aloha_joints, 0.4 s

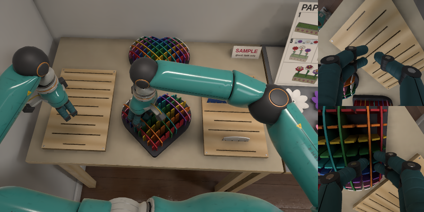R joints 134 1 -73 61 101 -91 -52, 382 251 97, -5 5 -100, -78 63 7, 9, tips 0 -13 145, 12 13 147, -12 13 146. L joints -19 95 67 110 -77 105 72, 358 481 141, 1 0 -100, 64 77 1, 10, tips 0 14 146, 12 -13 146, -12 -13 147. Torso joints 354. Base. Camera 58 170 819, 46 5 -89, 12 -99 1
[-0.337, 1.651, 1.168, 1.927, -1.345, 1.830, 1.264, 0.08, 0.000, 0.014, 0.146, 0.012, -0.013, 0.146, -0.012, -0.013, 0.147, 2.343, 0.017, -1.269, 1.062, 1.769, -1.581, -0.906, 0.07, 0.000, -0.013, 0.145, 0.012, 0.013, 0.147, -0.012, 0.013, 0.146, 0.354, 0.000, 0.000, 0.000]

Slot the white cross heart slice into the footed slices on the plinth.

[-0.337, 1.650, 1.168, 1.927, -1.345, 1.830, 1.264, 0.08, 0.000, 0.014, 0.146, 0.012, -0.013, 0.146, -0.012, -0.012, 0.146, 2.349, 0.020, -1.263, 1.061, 1.773, -1.588, -0.906, 0.07, 0.000, -0.013, 0.145, 0.012, 0.012, 0.146, -0.012, 0.012, 0.146, 0.354, 0.000, 0.000, 0.000]
